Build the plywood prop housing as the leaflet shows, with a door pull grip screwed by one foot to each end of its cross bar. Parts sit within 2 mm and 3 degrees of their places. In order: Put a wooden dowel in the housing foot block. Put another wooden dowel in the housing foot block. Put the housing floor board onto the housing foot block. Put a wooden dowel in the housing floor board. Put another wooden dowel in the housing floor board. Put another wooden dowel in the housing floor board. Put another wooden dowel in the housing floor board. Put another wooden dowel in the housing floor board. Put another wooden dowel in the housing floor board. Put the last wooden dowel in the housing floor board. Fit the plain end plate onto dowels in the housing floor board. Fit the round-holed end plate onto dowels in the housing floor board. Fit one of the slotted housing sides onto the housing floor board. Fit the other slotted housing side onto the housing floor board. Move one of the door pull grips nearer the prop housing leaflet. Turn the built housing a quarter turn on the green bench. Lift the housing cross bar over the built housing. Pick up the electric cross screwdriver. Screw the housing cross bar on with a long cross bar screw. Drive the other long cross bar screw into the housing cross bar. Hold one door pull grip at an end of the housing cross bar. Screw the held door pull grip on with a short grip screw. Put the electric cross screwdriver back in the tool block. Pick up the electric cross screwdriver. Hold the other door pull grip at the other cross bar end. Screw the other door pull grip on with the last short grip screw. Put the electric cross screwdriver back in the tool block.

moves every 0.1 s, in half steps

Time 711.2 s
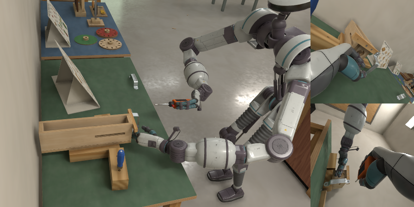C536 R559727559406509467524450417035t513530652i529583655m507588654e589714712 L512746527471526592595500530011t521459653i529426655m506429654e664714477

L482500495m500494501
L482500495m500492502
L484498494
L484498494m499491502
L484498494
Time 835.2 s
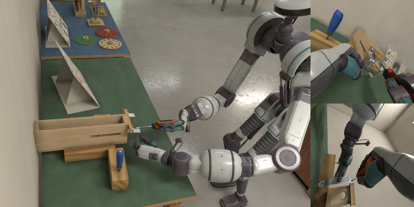C536 R536727513404506472522450416035t521532653i530587654m506588654e650760639 L513746506469529591595501532001t522454653i530432655m507432655e666714461

hold
hold
hold
L500500500497500499500
R499500498 L501498497
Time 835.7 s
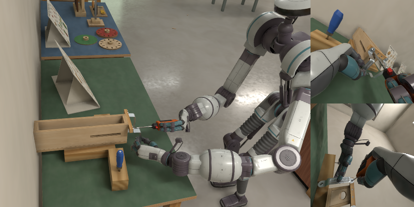C536 R536727513404506472522450416035t521532653i530587654m506588654e650760639 L513746506469530590595501532001t522454653i530432655m507432655e666714461

R496500497
R491500495
R489498496
hold
hold
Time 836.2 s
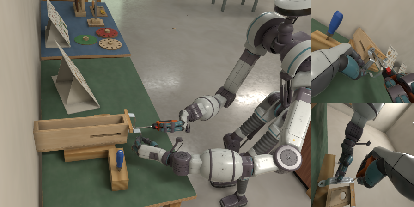C536 R536727512404506472522450416035t521532653i530587654m506588654e650760638 L513745505469530590595501532001t522454653i530432655m507432655e667713461

L497502499
hold
hold
hold
hold
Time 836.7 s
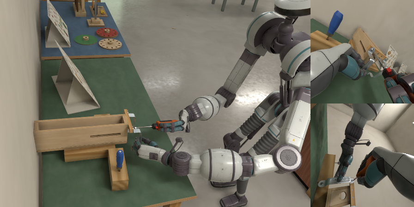C536 R536727512404506472522450416035t521532653i530587654m506588654e650760638 L513746505469530590595501532001t522454653i530432655m507432655e666713461

hold
hold
hold
hold
hold
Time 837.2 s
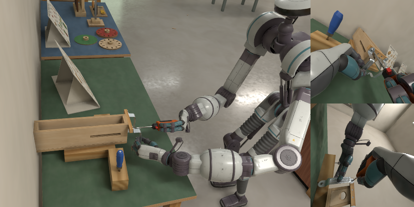C536 R536727512404506472522450416035t521532653i530587654m506588654e650760638 L513746505469530590595501532001t522454653i530432655m507432655e666713461

hold
hold
hold
hold
hold
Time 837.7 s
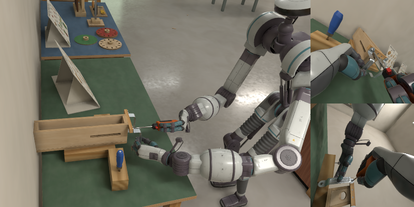C536 R536727512404506472522450416035t521532653i530587654m506588654e650760638 L513746505469530590595501532001t522454653i530432655m507432655e666713461

R494500501
R499500503
hold
R500498500
hold
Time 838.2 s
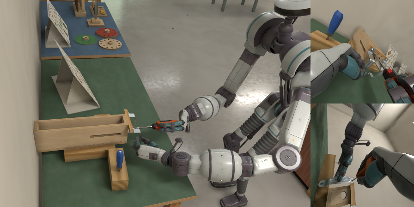C536 R536727513404506472522450416035t521532653i530587654m506588654e650760639 L513746505469530590595501532001t522454653i530432655m507432655e666713461

hold
Lt502476491i499516494m500508495
hold
hold
hold
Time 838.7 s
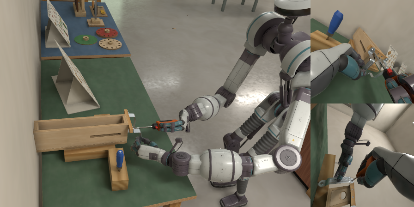C536 R536727513404506472522450416035t521532653i530587654m506588654e650760639 L513746505469530590595501532001t522454653i531432655m506432654e666713461

R499500498
hold
L500500500
hold
R492498497
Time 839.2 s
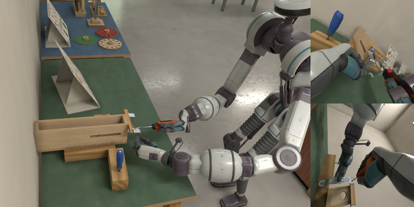C536 R536727512404506472522450416035t521532653i530587654m506588654e650760639 L513746505469530590595501532001t522454653i531432655m506432654e666713461

R487500495
hold
R486500498
hold
hold
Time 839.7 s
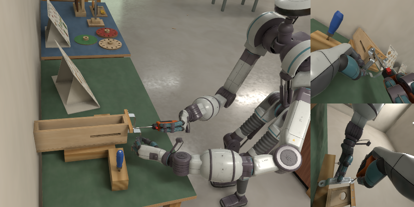C536 R536727512404505472522450416035t521532653i530587654m506588654e650760638 L513746505469530590595501532001t522454653i531432655m506432654e666713461

hold
hold
hold
R483500497 L497502499
hold
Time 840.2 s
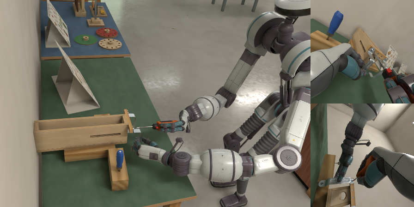C536 R537727512404506472522450416035t521532653i530587654m506588654e650760638 L513746505469530590595501532001t522454653i531432655m506432654e666713461

hold
hold
hold
hold
hold
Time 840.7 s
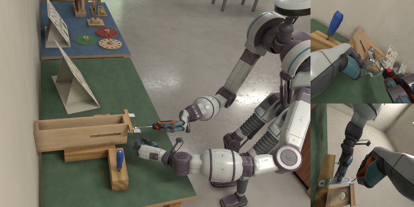C536 R537727512404506472521450416035t521532653i530587654m506588654e650760638 L513746505469530590595501532001t522454653i531432655m506432654e666713461

hold
hold
hold
hold
hold
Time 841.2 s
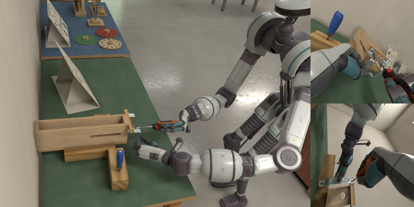C536 R537727512404506472521450416035t521532653i530587654m506588654e650760638 L513746505469530590595501532001t522454653i531432655m506432654e667713461

hold
R490500498
R496500502
R498500501
hold
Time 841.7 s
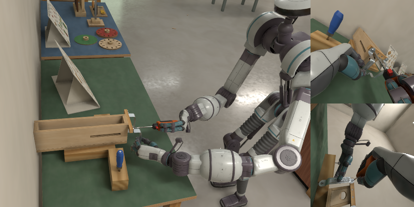C536 R537727512404506472521450416035t521532653i530587654m506588654e651760638 L513746505469530590595501532001t522454653i531432655m506432654e666713461

hold
hold
hold
R497500499
R497502499 L498502501500502500500
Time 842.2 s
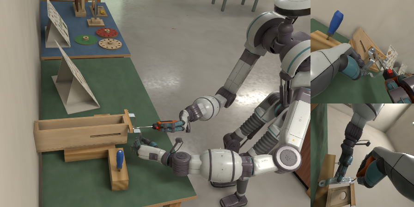C536 R537727512404505472522450416035t521532653i530587654m506588654e651760638 L513746505469530590595501532001t522454653i531432655m506432654e666713461

R497504499
L500500500502500499500
hold
hold
hold
R496498497
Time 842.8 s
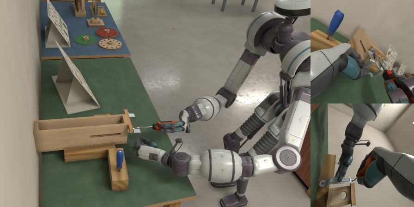C536 R537728512404505472522450416035t521532653i530587654m506588654e651760638 L513746505470530591595501532001t522454653i531432655m506432654e666714461

hold
hold
hold
R497498499
R500498500
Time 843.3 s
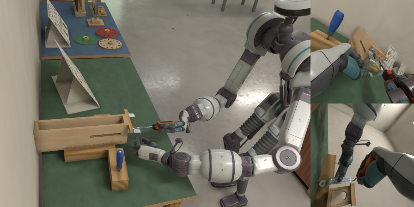C536 R537728512404505472521450416035t521532653i530587654m506588654e651760638 L513746505470530591595501532001t522454653i531432655m506432654e666713461

R500496500501498497500 Li498517493m500507497
R500494500500496496500
R499494503500496496500 L498500501
R499496503502496495500
R498494501 L499500498
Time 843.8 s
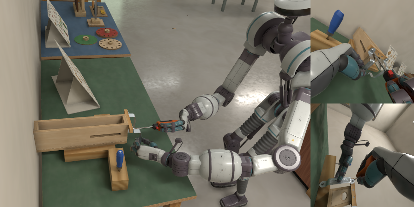C536 R537727513405508471522450416035t521532653i530587654m506588654e647759642 L513746505470530591595501532002t521454653i528432655m506432655e666714461

R498492501501496497500
hold
hold
hold
hold
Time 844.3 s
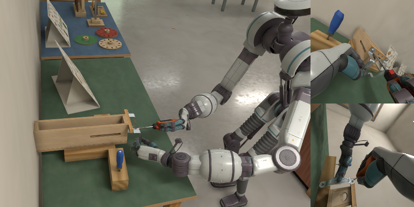C536 R537726513405509469523450416035t521532653i530587654m506588654e644758644 L513746505470530591595501532002t521454653i528432655m506432655e666714461

hold
R500498500
L501498502
R500496500
hold
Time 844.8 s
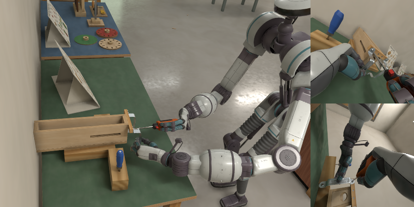C536 R537726513405509469523450416035t521532653i530587654m506588654e644758644 L513746505470530591595501532002t521454653i528432655m506432655e666713461

R496498500
R494500501
R494500501
hold
hold
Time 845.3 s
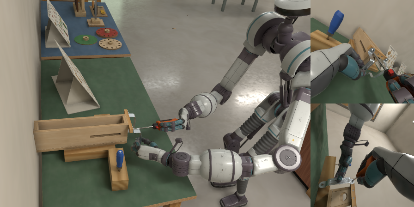C536 R537726513406509468523450417035t521532653i530587654m506588654e644758644 L513746505470530591595501532001t521454653i528432655m506432654e666713461

hold
hold
hold
hold
hold
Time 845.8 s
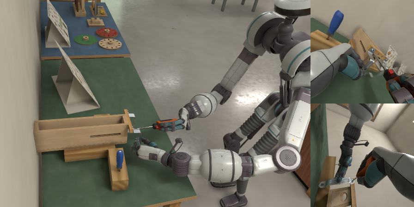C536 R537726513406509468523450417035t521532653i530587654m506588654e644758644 L513746505470530591595501532001t521454653i528432655m506432654e666713461

hold
R497498499
hold
R500500500
R498500501
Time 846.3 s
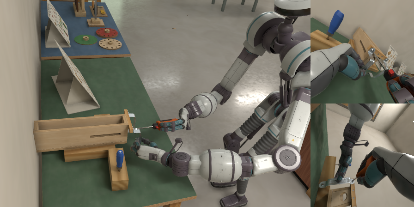C536 R537726513406509469523450416035t521532653i530587654m506588654e644758644 L513746505470530591595501532002t521454653i528432655m506432654e666713461

L500500500
hold
hold
hold
hold
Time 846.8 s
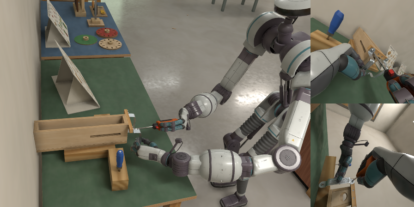C536 R537726513406509469523450417035t521532653i530587654m506588654e644758644 L513746505470530591595501532002t521454653i528432655m506432654e666713461

R500498500
L500498500
R500498500
hold
L503500501
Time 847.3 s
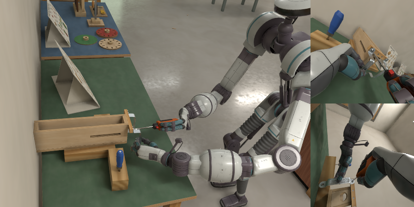C536 R537726513406509469523450416035t521532653i530587654m506588654e644758644 L513746505470530591595501531002t521454653i528432655m506432654e666713461

L505500502
L507500501
L507498501
L505500502
hold
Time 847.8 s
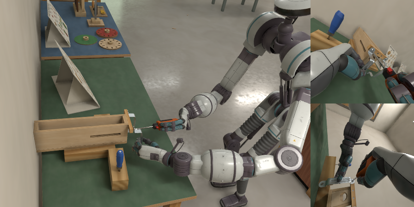C536 R537726513406509469523450416035t521532653i530587654m506588654e644758644 L514746505470530591595501532001t521454653i528432655m506432654e668713460

hold
L500498500
hold
hold
R500498500
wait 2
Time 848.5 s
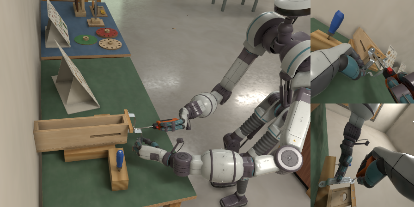C536 R537726513406509469523450416035t521532653i530587654m506588654e644758644 L514746505470530591595501532001t521454653i528432655m506432654e668713460

R501500502 L501498502
R501502502499500503500
hold
R500502500 L503498501
hold
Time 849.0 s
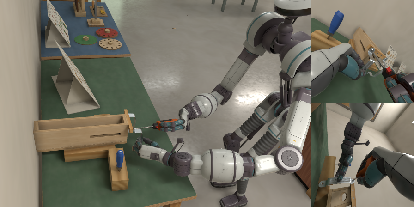C536 R537727513405508469523450417035t521532653i530587654m506588654e645759644 L515745505470530591595501532001t521454653i528432655m506432654e668713460

hold
L501500502
hold
hold
hold
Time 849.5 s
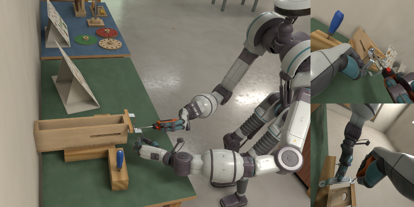C536 R537727513405508469523450417035t521532653i530587654m506588654e645759644 L515746505470530591595501532001t521454653i528432655m506432654e668713460

R499498503 L501498502501500502500
hold
hold
hold
R496500500 L501500502
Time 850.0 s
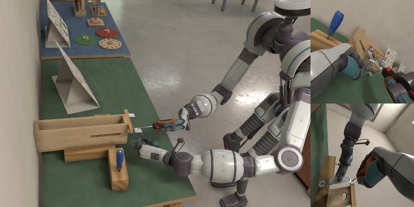C536 R537727513405508469523450417035t521532653i530587654m506588654e645759644 L515745506469529591595501532001t521454653i528432655m506432654e668714461

R493500499
hold
R494500501500502500500
R494500501
R493500499500500500500
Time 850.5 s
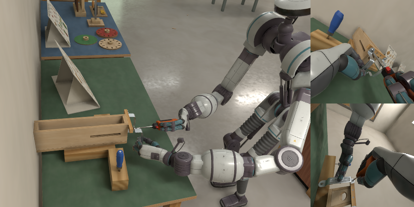C536 R537727513405507469523450417035t521532653i530587654m506588654e645759643 L515745506469529591595501532001t521454653i528432655m506432654e668714461

hold
L498500501
hold
hold
hold
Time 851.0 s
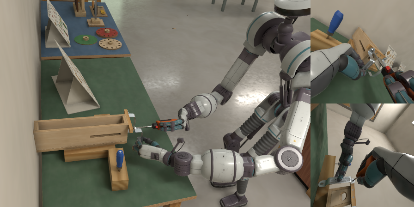C536 R536726513405507469524450417035t521532653i530587654m506588654e645759644 L515745506469529591595501532001t521454653i528432655m506432654e668714461

hold
R500500500
R502500499
R502498499
Rm500487496
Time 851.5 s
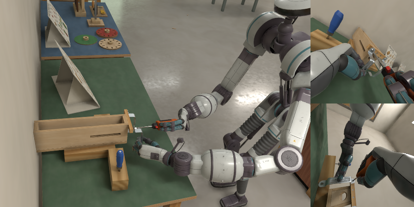C536 R536727513405507469523450417035t521532653i530587654m506588654e645759643 L515745506469529591595501532001t521454653i528432655m506432654e668714461

hold
hold
hold
hold
hold
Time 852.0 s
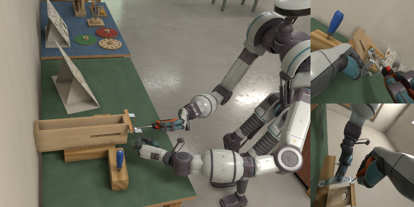C536 R536726513405508469523450417035t521532653i530587654m505588654e645759643 L515745506469529591595501532001t521454653i528432655m506432654e668714461

R502500499 L502500499
R501500497 L501500497
R501500497
hold
L500498500
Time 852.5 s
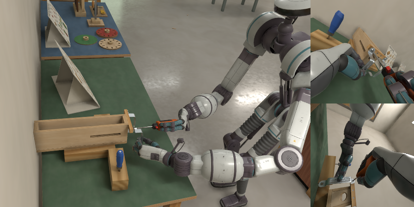C536 R536727513405507469523450417035t521532653i530587654m505588654e645759643 L515746505469529591595501532001t521454653i528432655m506432654e668714461

hold
hold
hold
hold
hold
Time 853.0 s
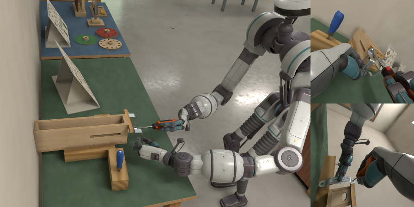C536 R536727513405507469523450417035t521532653i530587654m505588654e645759643 L515745505469529591595501532001t521454653i528432655m506432654e668714461

R499498498
R493500499
R488500499
R487500500
hold
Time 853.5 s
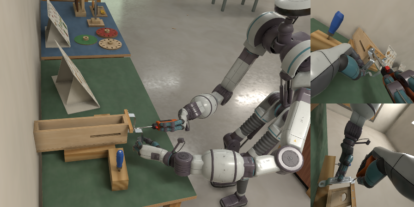C536 R536727512405507469524450417035t521532653i530587654m505588654e645759643 L515745505469529591595501532001t521454653i528432655m506432654e668714461

hold
hold
hold
Lt502476491m500506498
L499502498
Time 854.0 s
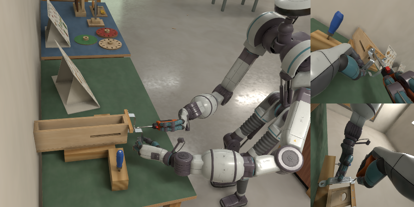C536 R536727513405507469524450417035t522532653i529587654m505588654e645759643 L515745505469529591595501532001t521454653i528432655m506432655e668714461

hold
hold
hold
hold
hold
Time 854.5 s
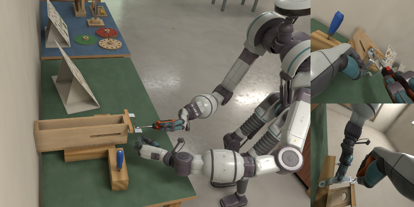C536 R536727513405507469523450417035t522532653i529587654m505588654e646759643 L515745505469529591595501532001t520454653i528432655m505432655e668714461

L497504499
L495504498
hold
L497504499
hold
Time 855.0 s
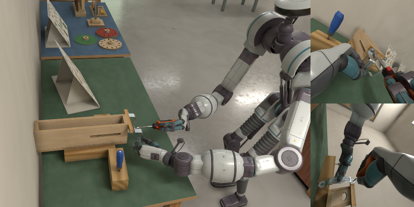C536 R536727513405507469523450417035t522532653i529587654m505588654e646759643 L515745505469529591595501531001t520454653i528432655m505431655e668714461

hold
hold
hold
hold
hold
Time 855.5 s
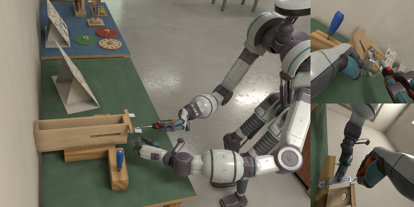C536 R536727513405507469523450417035t522532653i529587654m505588654e646759643 L515745505469529591595501532001t520453653i528432655m505431655e668714461

hold
hold
hold
hold
hold
